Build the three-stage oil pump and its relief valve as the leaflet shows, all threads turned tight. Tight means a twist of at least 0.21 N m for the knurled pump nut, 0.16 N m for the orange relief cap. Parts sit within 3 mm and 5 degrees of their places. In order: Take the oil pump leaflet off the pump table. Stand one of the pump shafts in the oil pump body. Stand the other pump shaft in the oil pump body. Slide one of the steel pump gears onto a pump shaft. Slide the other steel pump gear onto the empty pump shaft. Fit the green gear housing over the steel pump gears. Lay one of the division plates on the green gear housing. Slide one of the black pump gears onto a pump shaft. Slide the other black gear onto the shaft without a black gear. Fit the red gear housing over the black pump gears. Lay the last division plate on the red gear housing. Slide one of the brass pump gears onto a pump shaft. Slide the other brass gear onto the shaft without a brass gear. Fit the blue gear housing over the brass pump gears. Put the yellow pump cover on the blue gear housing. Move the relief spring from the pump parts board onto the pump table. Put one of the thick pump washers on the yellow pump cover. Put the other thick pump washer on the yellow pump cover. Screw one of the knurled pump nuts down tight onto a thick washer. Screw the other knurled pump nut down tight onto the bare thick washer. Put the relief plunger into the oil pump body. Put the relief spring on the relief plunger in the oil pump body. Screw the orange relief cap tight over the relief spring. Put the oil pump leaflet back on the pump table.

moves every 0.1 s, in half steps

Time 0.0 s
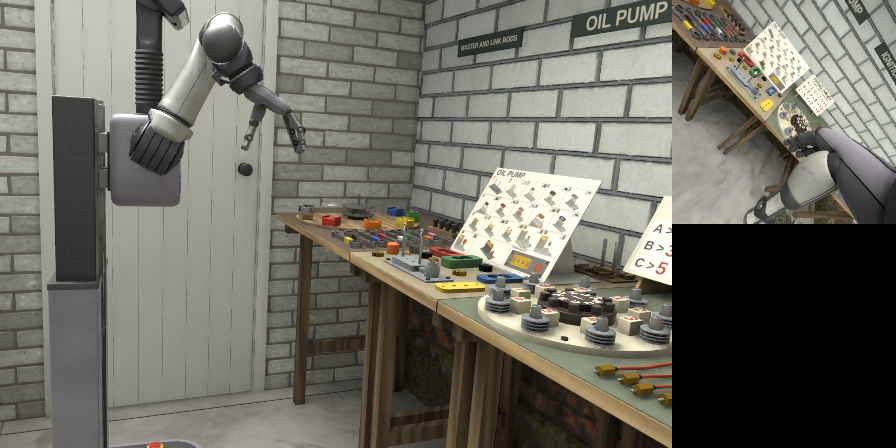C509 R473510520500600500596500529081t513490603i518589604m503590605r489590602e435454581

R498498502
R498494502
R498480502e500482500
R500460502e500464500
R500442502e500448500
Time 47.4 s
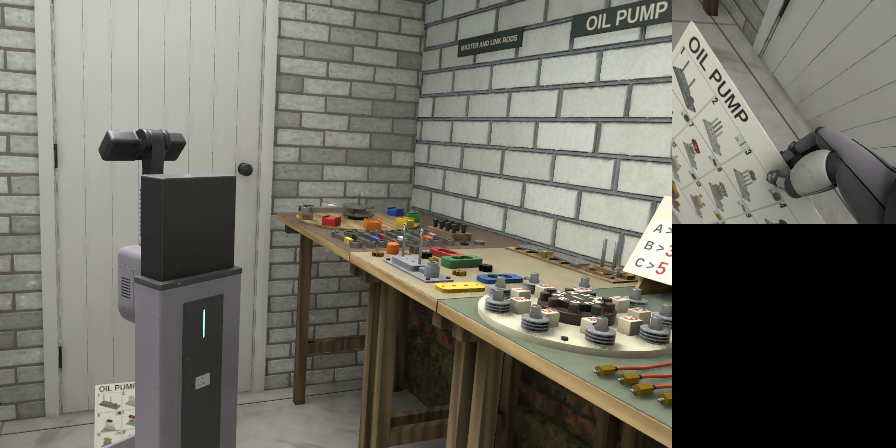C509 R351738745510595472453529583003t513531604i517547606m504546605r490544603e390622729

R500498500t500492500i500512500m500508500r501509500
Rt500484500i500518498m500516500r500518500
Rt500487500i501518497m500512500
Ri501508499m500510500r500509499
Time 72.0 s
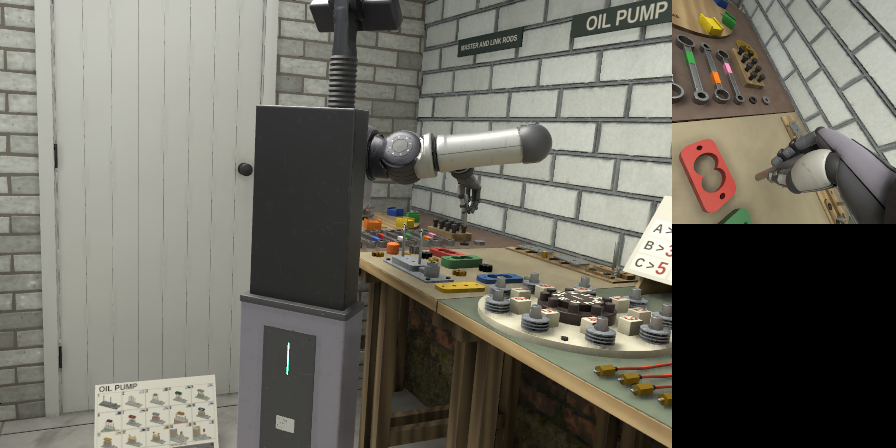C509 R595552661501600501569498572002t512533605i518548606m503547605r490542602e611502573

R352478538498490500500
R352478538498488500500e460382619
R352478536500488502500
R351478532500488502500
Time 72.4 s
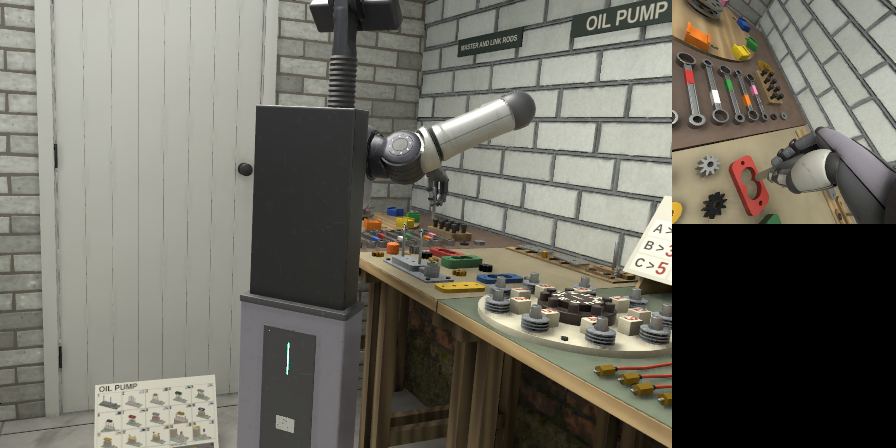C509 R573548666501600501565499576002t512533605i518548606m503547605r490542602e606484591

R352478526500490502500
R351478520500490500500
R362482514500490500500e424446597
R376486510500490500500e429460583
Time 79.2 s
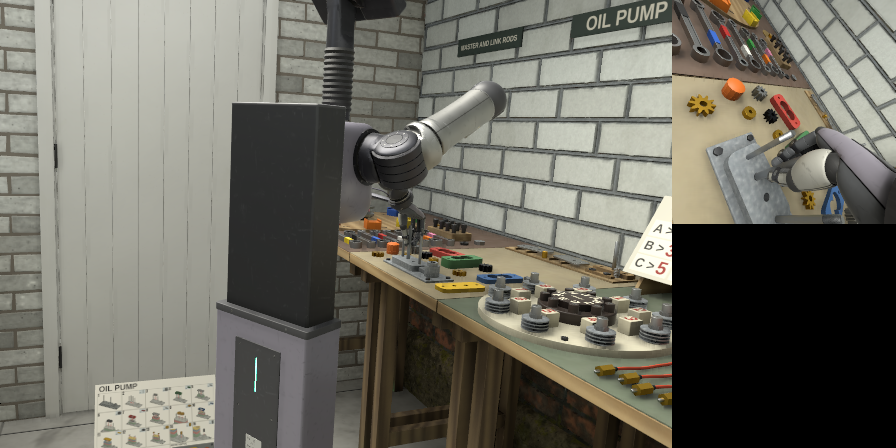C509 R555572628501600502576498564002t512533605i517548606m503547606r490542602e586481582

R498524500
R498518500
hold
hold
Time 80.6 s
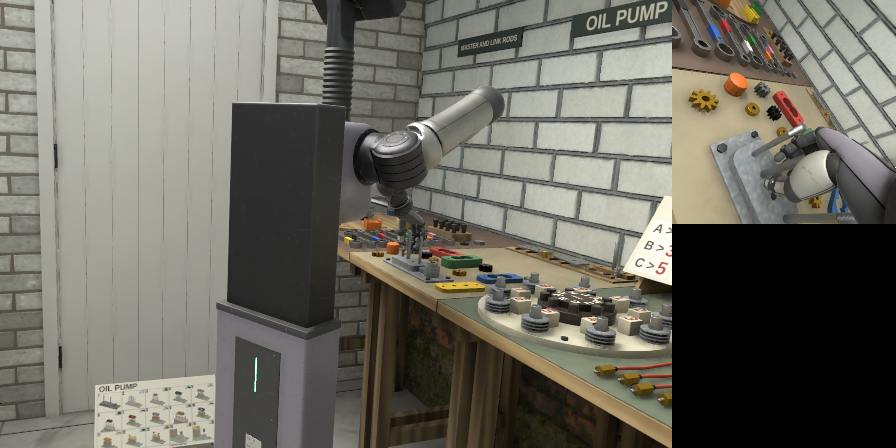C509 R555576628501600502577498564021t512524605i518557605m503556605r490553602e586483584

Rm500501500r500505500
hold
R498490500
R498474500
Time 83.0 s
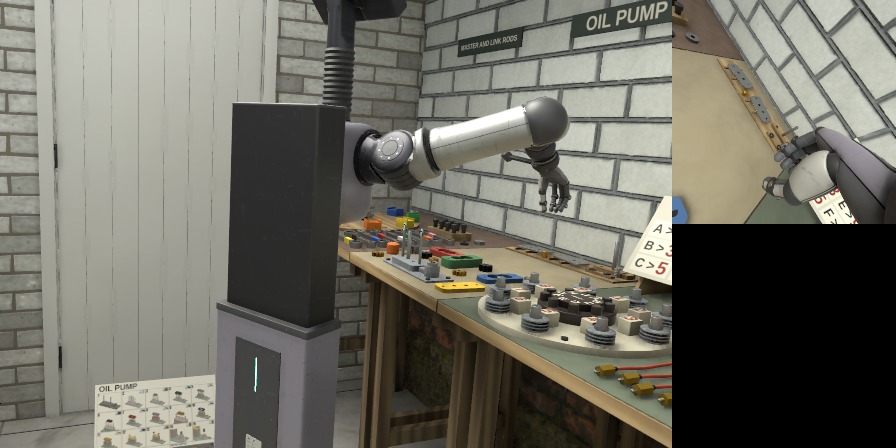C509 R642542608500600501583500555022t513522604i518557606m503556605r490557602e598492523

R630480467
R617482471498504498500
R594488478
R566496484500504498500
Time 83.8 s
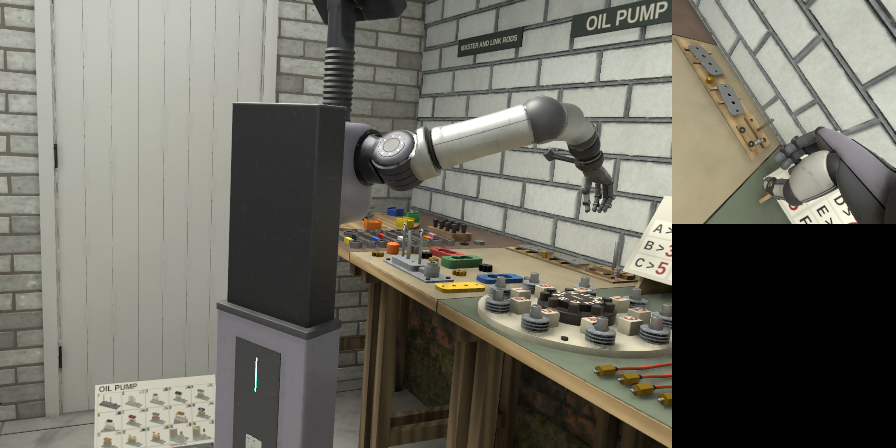C509 R664540603500600500585500553022t513522604i518557606m503556605r490557602e600491529

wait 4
R496498501
hold
hold
R496498501
hold
hold
B501500500
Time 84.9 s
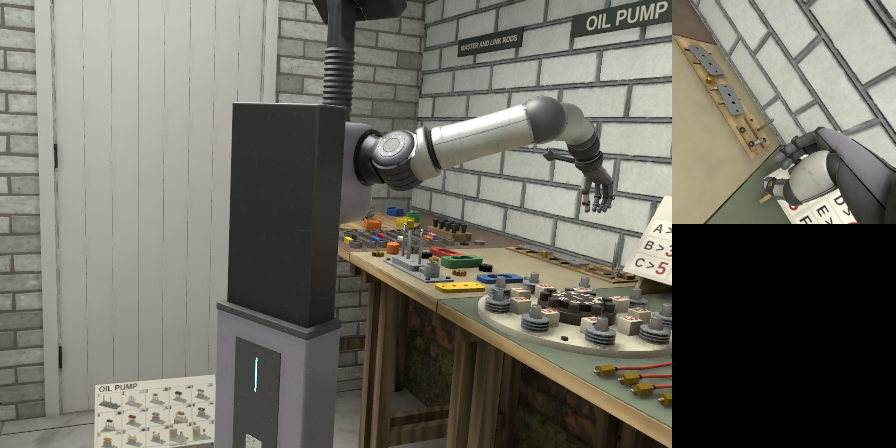C509 R663540603500600500585500553022t513522604i518557606m503556605r490557602e600491529

B507504500
B520510500
B534517501
B545522501
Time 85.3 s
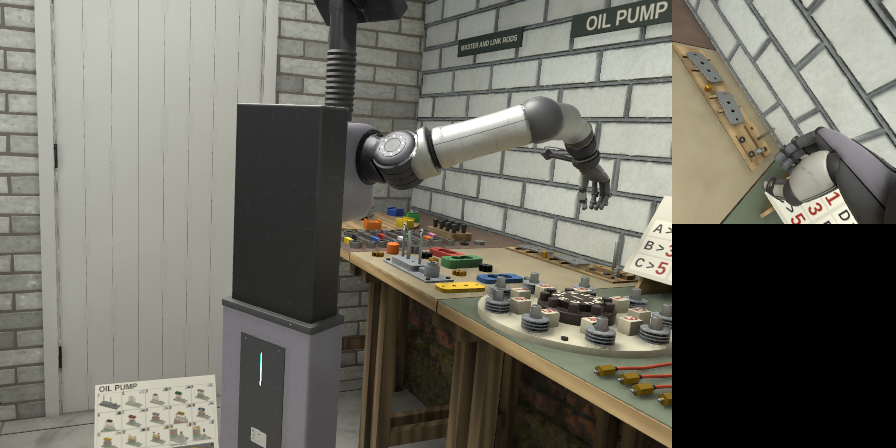C509 R665539613501600500585499553022t513522604i518557606m503556605r490557602e602491538

B551526501
B552527501
B549525502
B542521501
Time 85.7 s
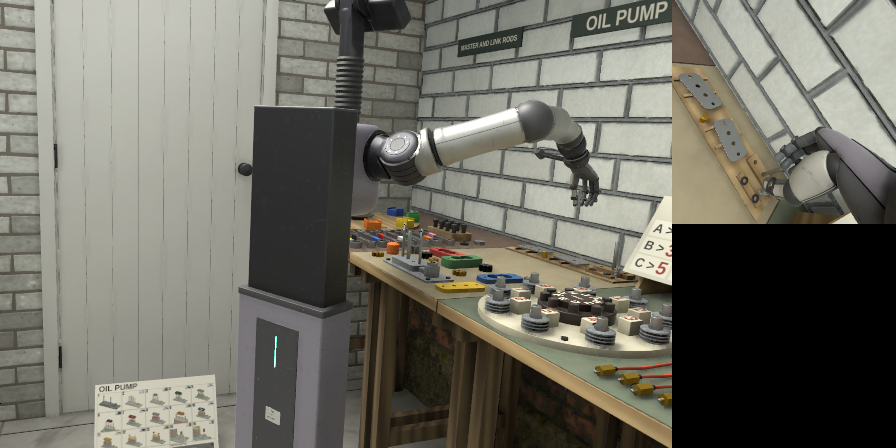C509 R670540636500600500585500553022t513522604i518557606m503556605r490557602e606491562

B531515501
B517509500
hold
hold
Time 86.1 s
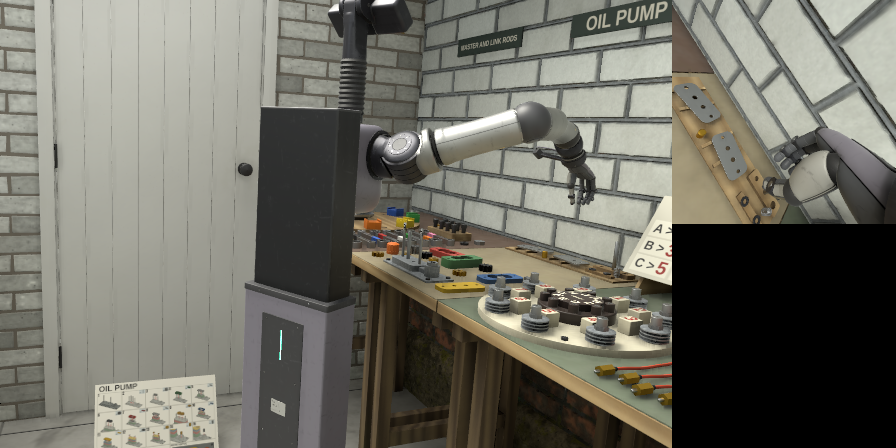C509 R671540646500600500585500553022t513522604i518557606m503556605r490557602e608491571

hold
hold
hold
hold
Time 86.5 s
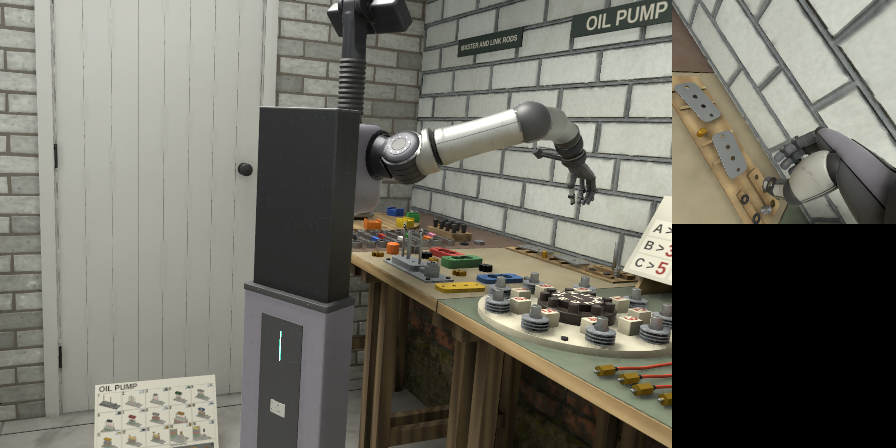C509 R671540645500600500585500553022t513522604i518557606m503556605r490557602e608491571

hold
hold
hold
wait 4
R511498494
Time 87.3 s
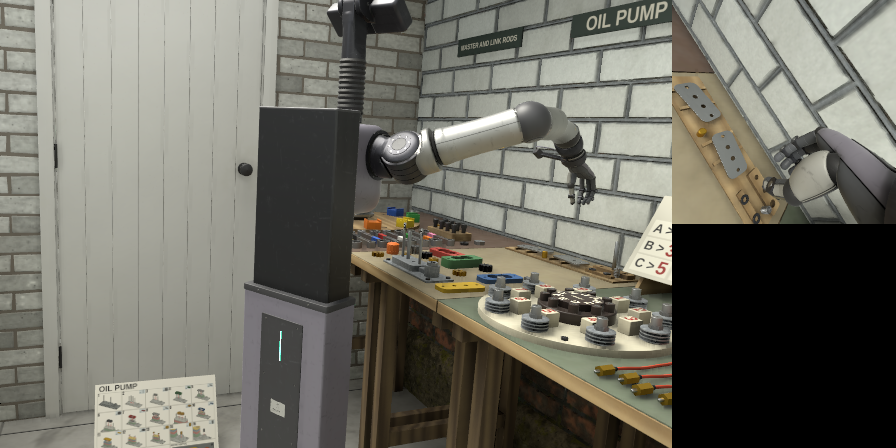C509 R671540645500600500585500553022t513522604i518557606m503556605r490557602e608491571

R528500487
R554518474
R577540464
R592564457
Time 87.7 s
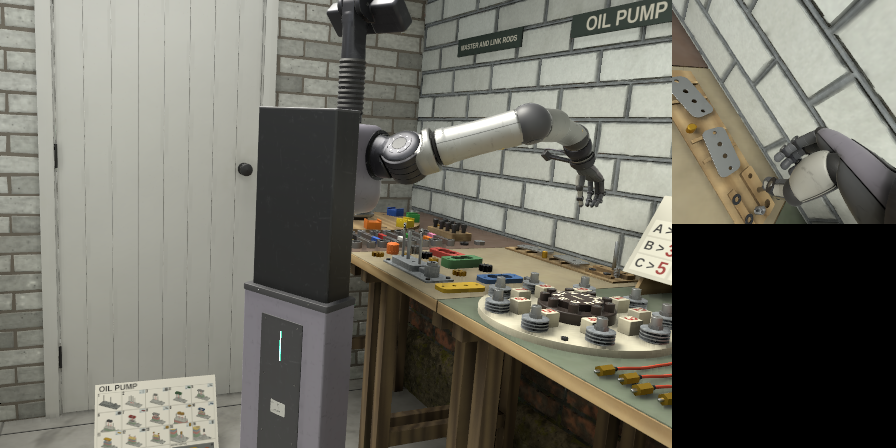C509 R678542642500600500585500553022t513522604i518557606m503556605r490557602e609492573

R598578456
R590592460
R577602464
R556602472
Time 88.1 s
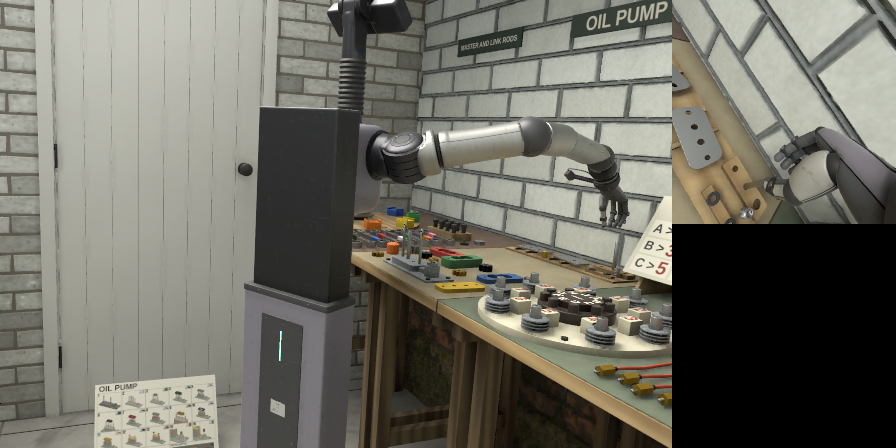C509 R692555636500600500585500553022t513522604i518557606m503556605r490557602e613500581

R535594482
R518574489
R507552495
R502530498
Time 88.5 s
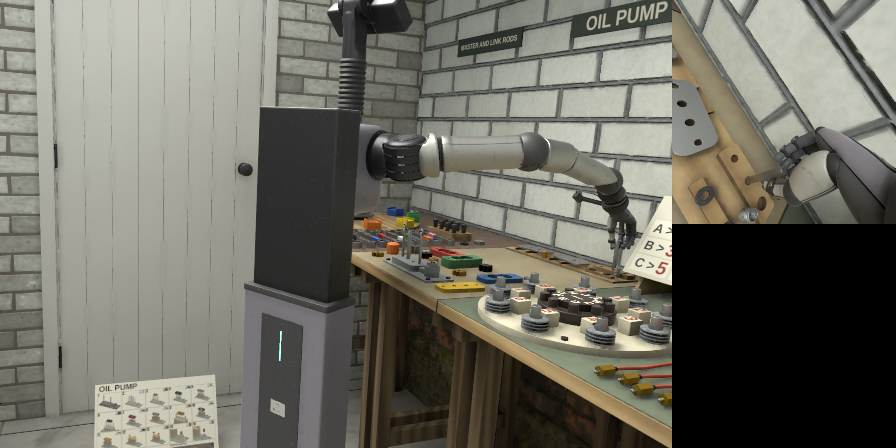C509 R697568634500600500585500553022t513522604i518557606m503556605r490557602e614508586

hold
hold
hold
hold
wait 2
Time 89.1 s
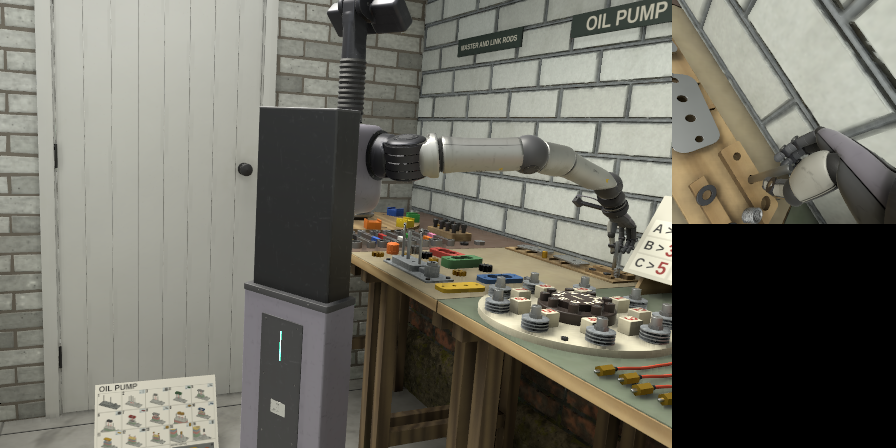C509 R698571634500600500585500553022t513522604i518557606m503556605r490557602e614509587

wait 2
R496510501
R496522499
R496528499500498500500
R496526499
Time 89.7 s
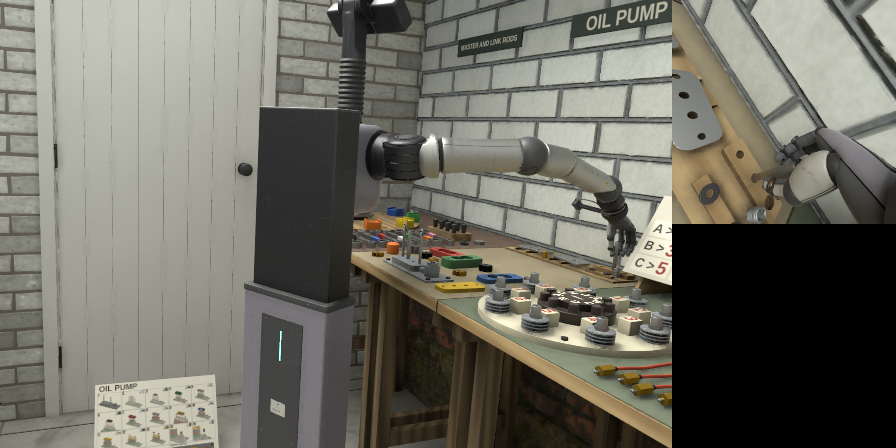C509 R697573634500600500585500553022t513522604i518557606m503556605r490557602e614510587

R496518501
hold
hold
hold
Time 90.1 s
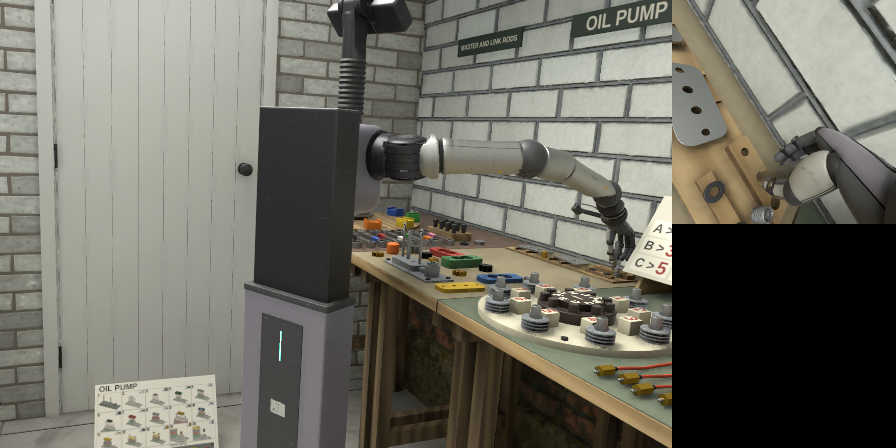C509 R697576634500600500584500554022t513522604i518557606m503556605r490557602e614511587

hold
Rt500505500i500494500m500495500r500495500
hold
Rt500505500i500493500m500495500r500495500
Rt500504500i500493499m500495500r500494500
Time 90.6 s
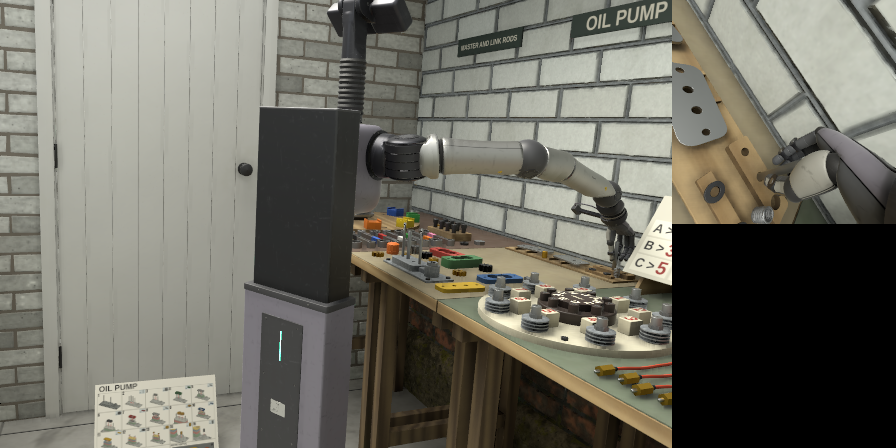C509 R697576634500600500584500554012t513527604i518551606m503552605r490552602e614511587

Rt500504500i500493499m500495500r500495500
Rt500504500i500494500m500495500r500494500
Rt499500500i500498500m500495500r500494500
Rt500499500i500501500m500495500
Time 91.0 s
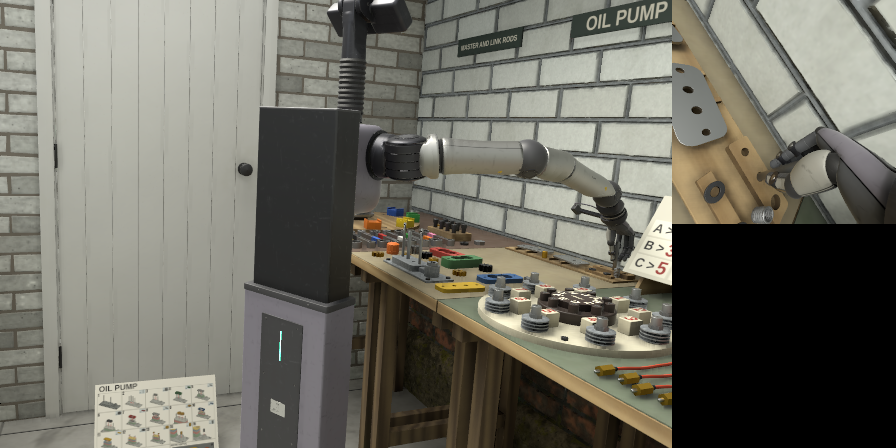C509 R697576634500600500584500554005t513529605i518545606m503546606r490545603e614511587

Rt500505498i500496498m500500499r500494500
Rt501511497i500494498m500500499
R498488498t501508498i500495499m500501499
R498472498m500498499
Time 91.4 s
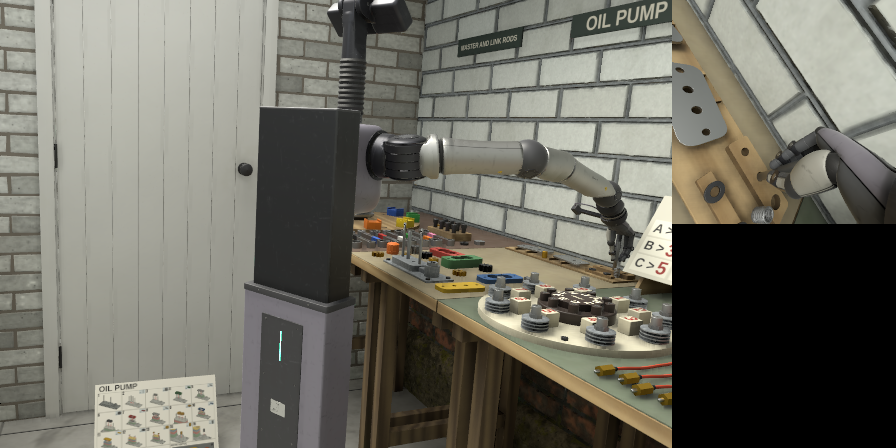C509 R697576634500600500584500554002t513531604i518544606m503547606r489540603e614511587

R478456504500498500500
R442444514500494500500i499495498m501496498e491450437
R403446523500490500500
R371454531502484500500t501507498
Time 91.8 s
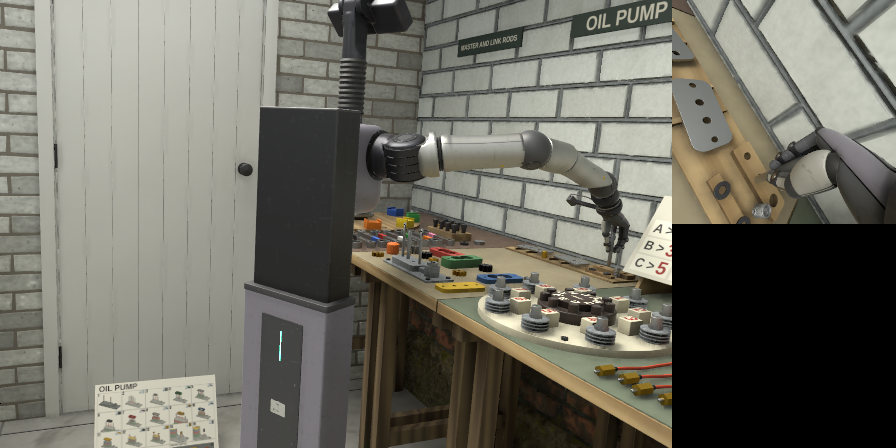C509 R691569635500600500583500556002t513531604i518543605m503547605r490539603e613505580

R354464534502482500500t501508498
R344472537500480500500i499495498
R342476540500480500500e476500423
R341476540500480500500
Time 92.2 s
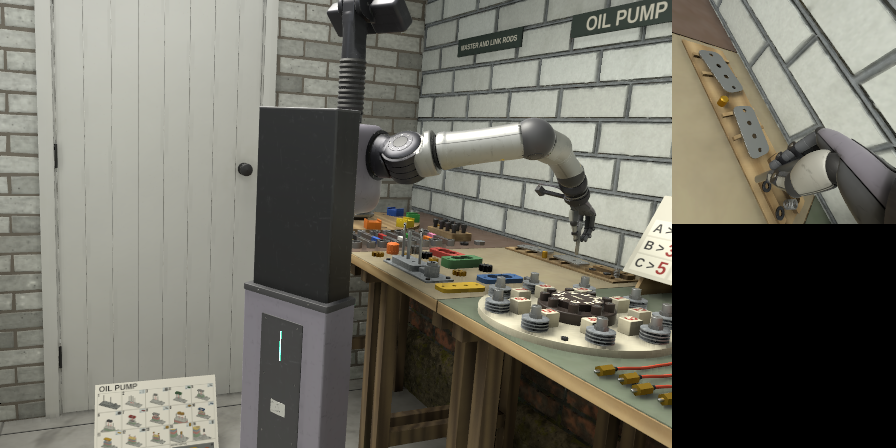C509 R669564640501600500577500563001t513531604i518543605m504547605r490539603e610500566

R342476540500480500500
R342476538500478500500
R342476538500478500500
R344478537500480502500
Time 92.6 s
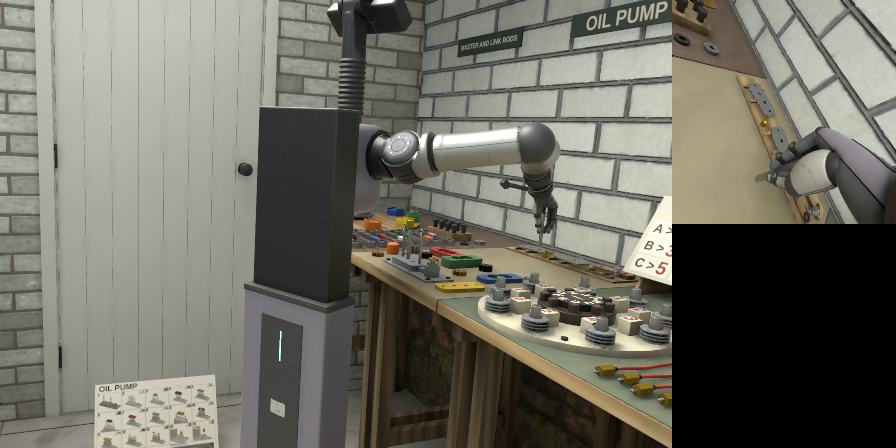C509 R645561646501600500570499571001t513531605i518543605m504547605r490539603e607503558

R344478537500480502500
R344478537500480502500
R344478537500480500500
R346478537500480500500e504458534
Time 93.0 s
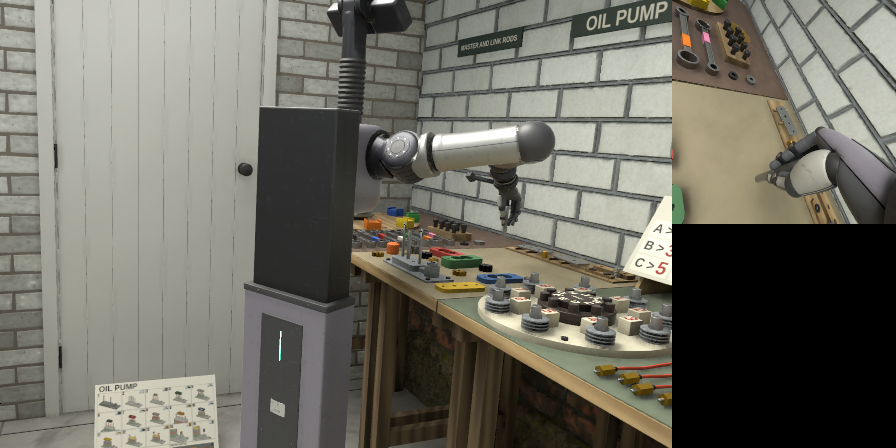C509 R622558651501600501562499578001t513531605i518543605m504547605r490539603e607501558

R354482536498480500500e506450544
R367488531500482500500
R391494525500486502500
R420500518500490502500
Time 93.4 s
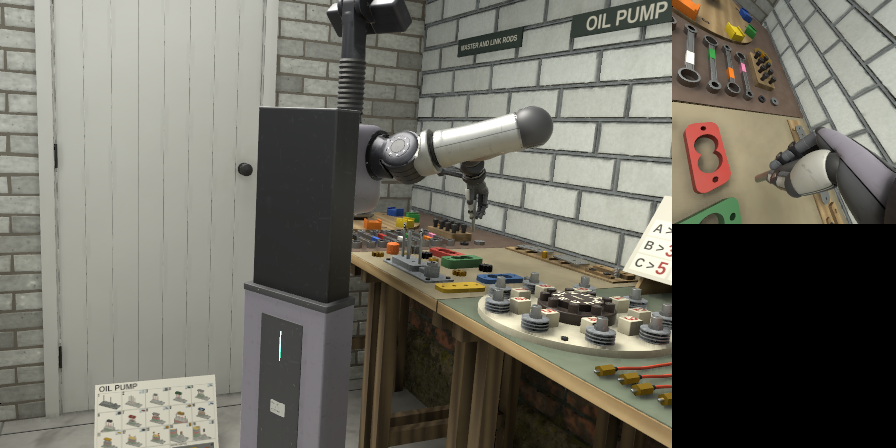C509 R601555656501600500555499584001t513531605i518543605m504547605r490539603e607493565

R449504513
R473504507
hold
hold
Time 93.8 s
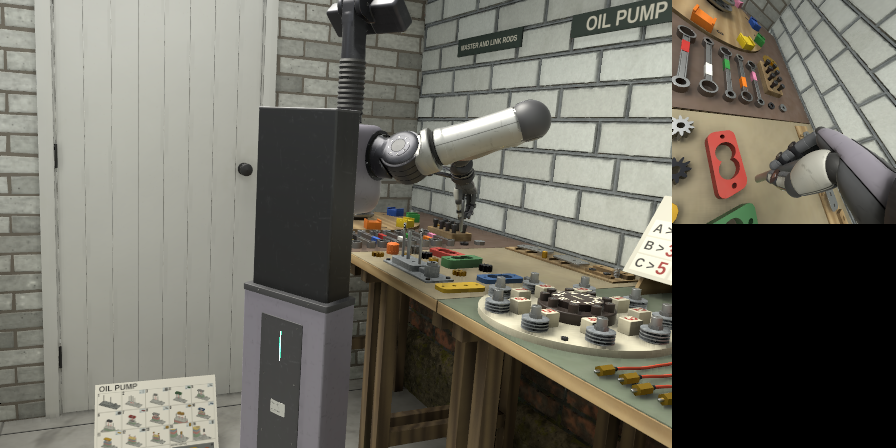C509 R595556658500600500552500585001t513531605i518543605m504547605r490539603e607490569

hold
hold
B496500500
B487502500
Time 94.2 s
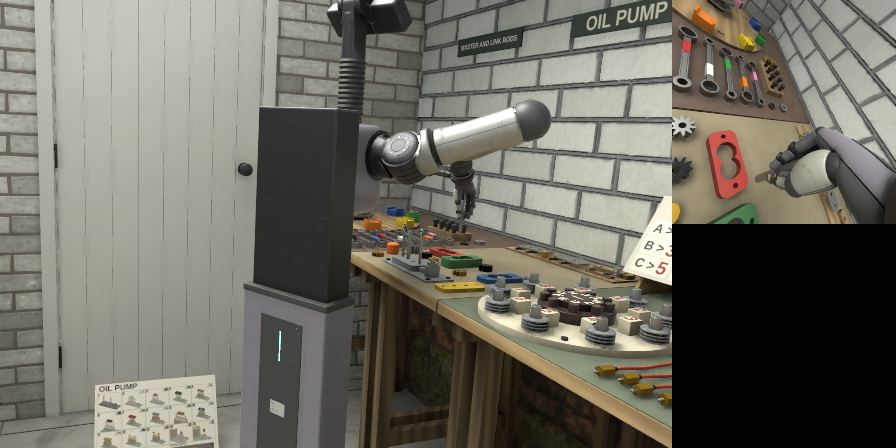C509 R595556657500600500552500585001t513531605i518543605m504547605r490539603e607490569

B473504500
B459505500
B448506500
B441508500
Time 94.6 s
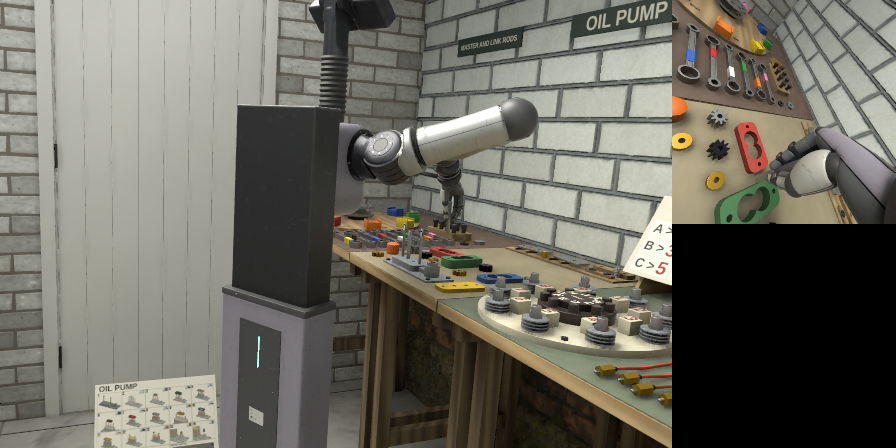C509 R584556646500600500552500585001t513531605i518543605m504547605r490539603e596490558

B439508499
B440508499
B444507500
B452506500
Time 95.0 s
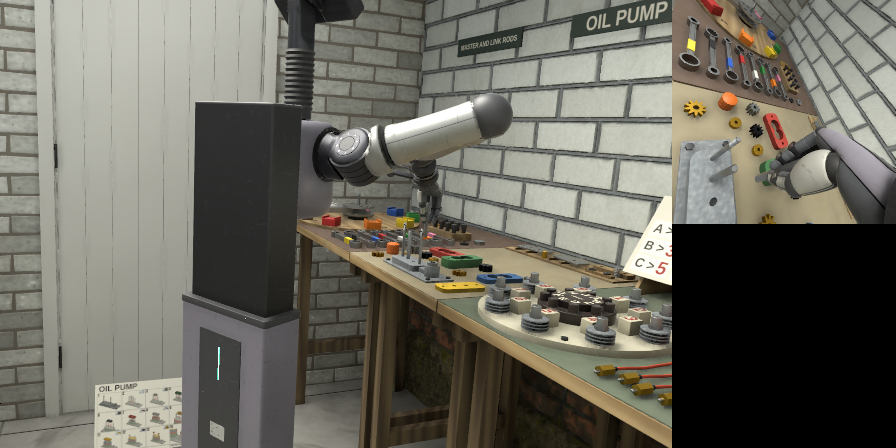C509 R565556628500600501552500585001t513531605i518543605m504547605r490539603e578490540

B464505500
B478503500
B491501500
hold
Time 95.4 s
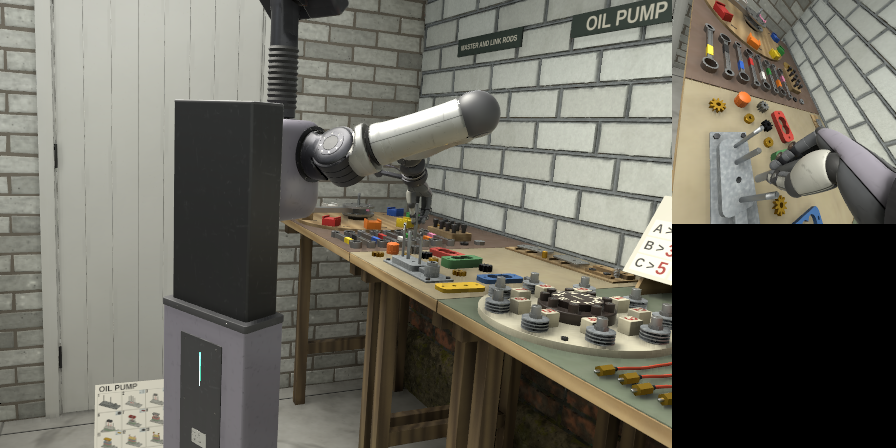C509 R557556620500600501553499585001t513531605i518543605m504547605r490539603e570490532

hold
hold
hold
hold
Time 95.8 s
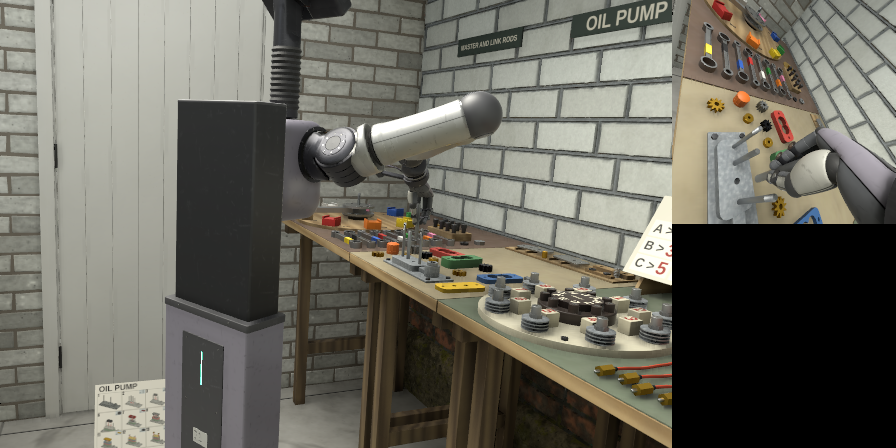C509 R558556621500600500553500585001t513531605i518543605m504547605r490539603e571490532

hold
hold
hold
hold
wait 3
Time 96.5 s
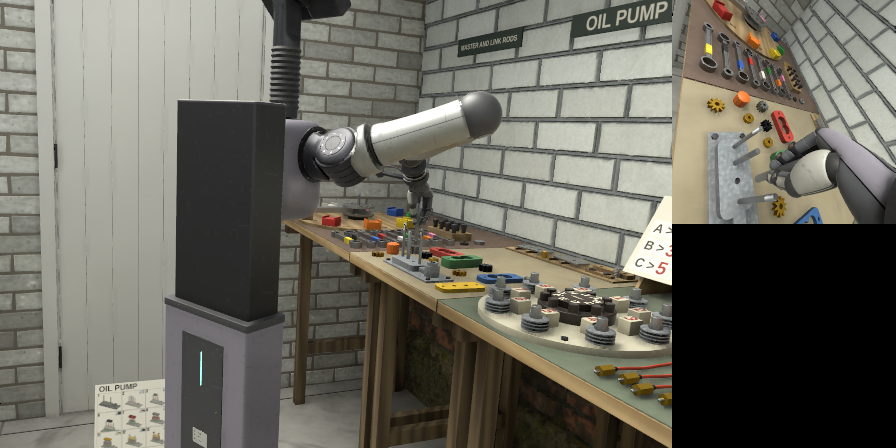C509 R558556621500600500553500585001t513531605i518543605m504547605r490539603e570490532

R501516504
R501534508
R501558508
R501572506
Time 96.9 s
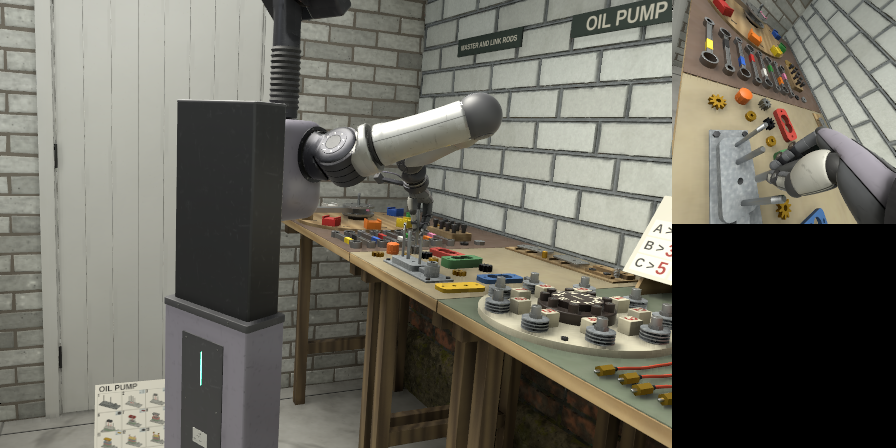C509 R558562621500600500553500585001t513531605i518543605m504547605r490539603e571491534

R499566504
R498552500
R498530500
R498516500
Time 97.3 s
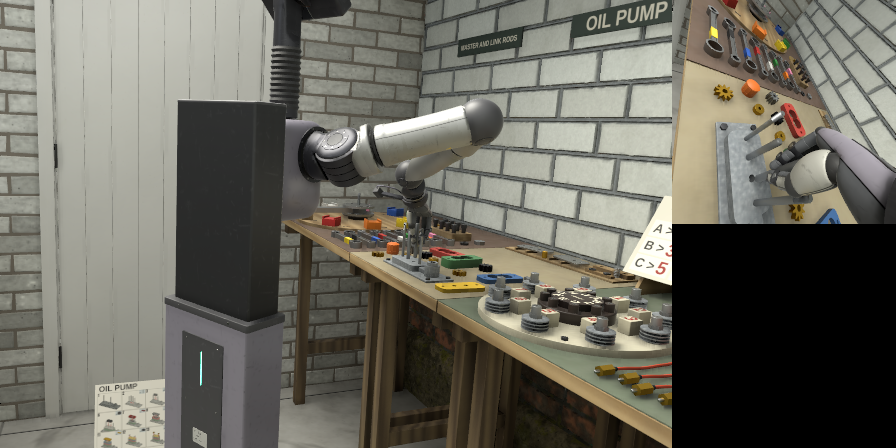C509 R558570622500600500553500585001t513531605i518543605m504547605r490539603e573493538

hold
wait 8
R500498500
hold
hold
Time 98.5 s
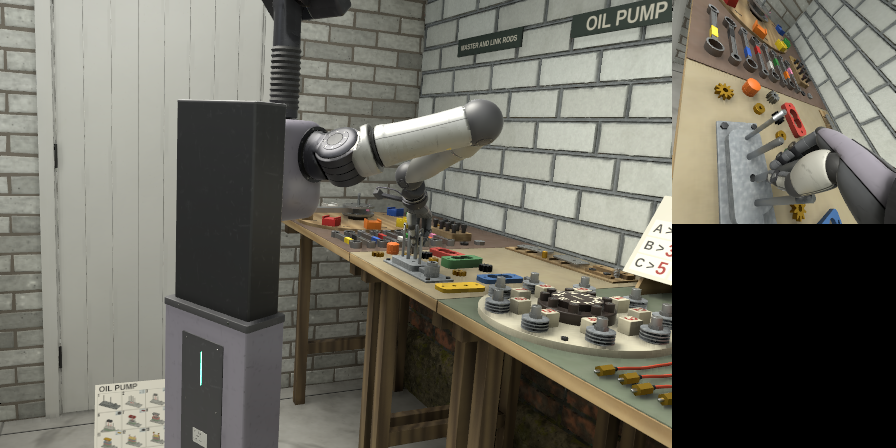C509 R559570622500600500553500585001t513531605i518543605m504547605r490539603e573493538

hold
R496504501502500500500
R492512501506500499500
R492518501
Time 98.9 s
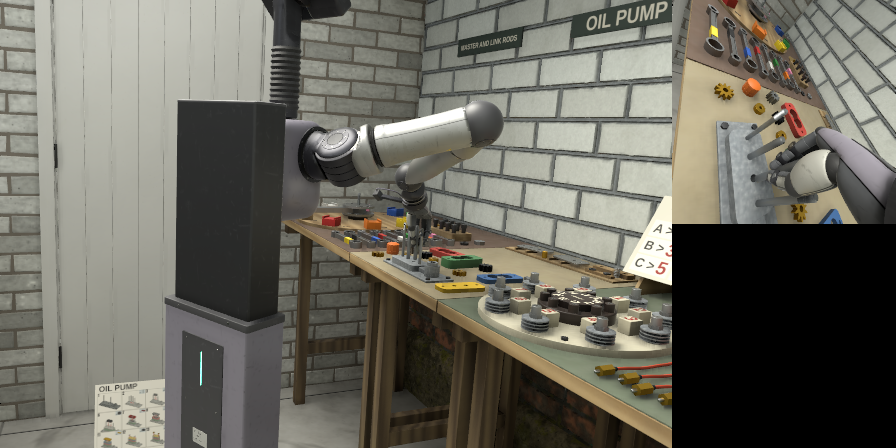C509 R558571622500600502553498585001t513531605i518543605m504547605r490539603e573494538

R494522501
R496522501
R496524501
hold
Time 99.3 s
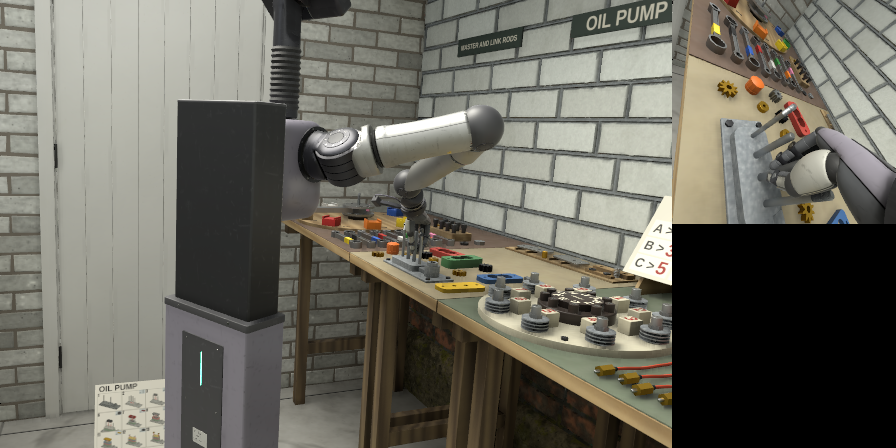C509 R558575622500600503553497585001t513531605i518543605m504547605r490539603e574496539

R498510500
hold
Rt502508497m500496498
hold
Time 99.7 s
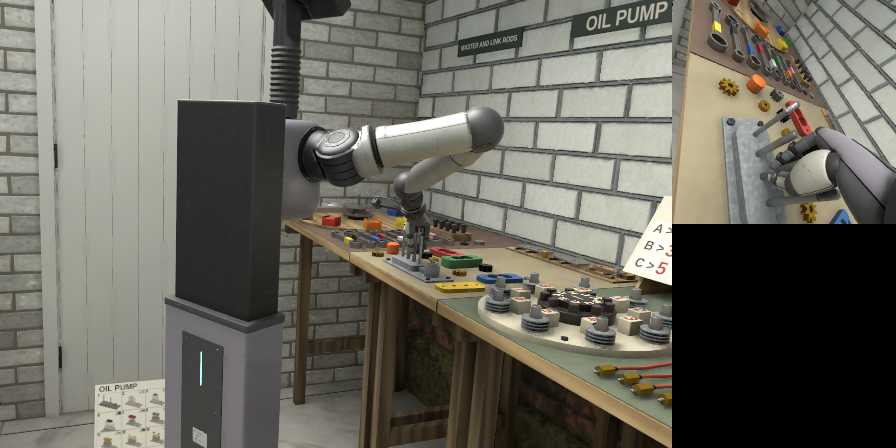C509 R558576622500600503553497585001t513531604i518543605m503546605r490539603e574497540

hold
Rt501504499i500498499m500498499
Rt499500500i500499500m501500500
Rt500498500i500501500m500502500r500502500
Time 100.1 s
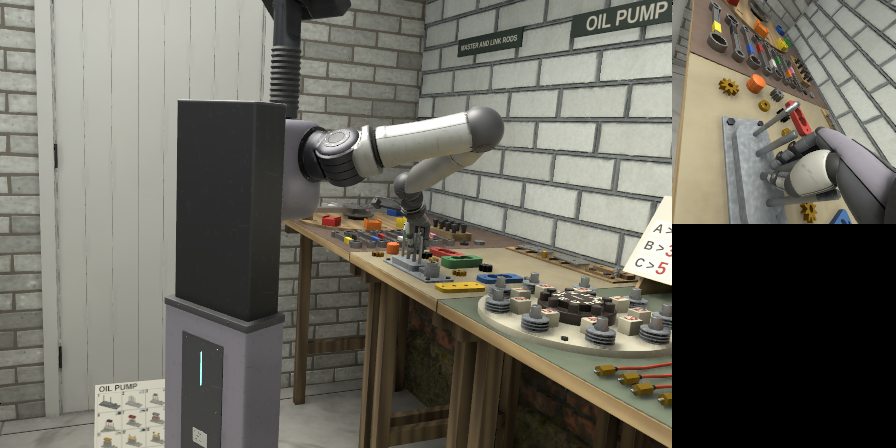C509 R558576622500600503553497585003t513530605i518544606m504547605r490539603e574497540

Rt500497500i500502500m500503500r500503500
Rt500496500i500504500m500504500r500505500
Rt500493500i500513500m500508500r500514501
Rt500486500i500518500m500515500r500521501
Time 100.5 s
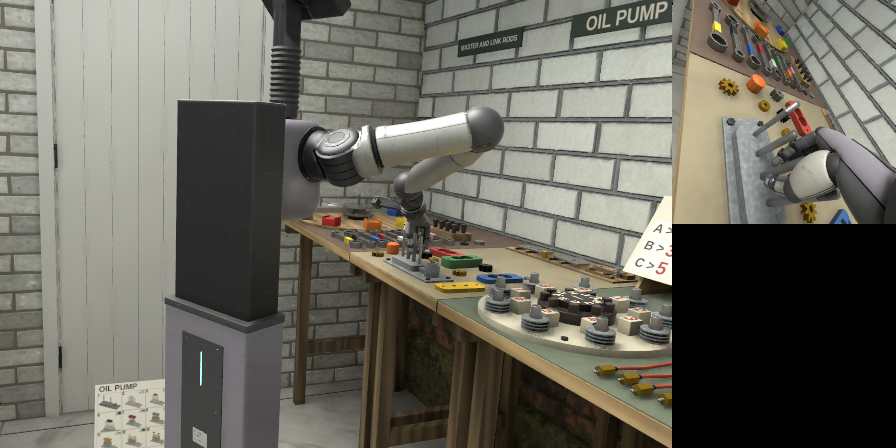C509 R558576622500600503553497585016t513524605i518552606m503554605r489549603e574497540

Rt500484500i500520500m500515500r500521500
Rm500512500r500513499
Rr500509499
hold
